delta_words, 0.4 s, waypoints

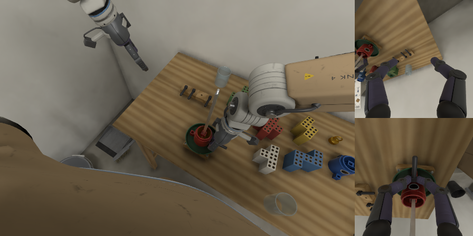R 124 531 214, -12 99 9, -50 2 -87, 7, tips 0 -12 146, 0 12 146. L -120 359 423, 31 94 16, -46 -1 89, 74, tips 0 46 146, 0 -45 147. Base. Head 23 60. Camera 591, 0 87 50, 100 0 0

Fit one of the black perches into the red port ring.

R down 1 open 7t500495500i500504500 L right 39 down 26 near 6 tipaway 2 ccw 6 tipright 2 close 36t500479500i500520500 B500500500
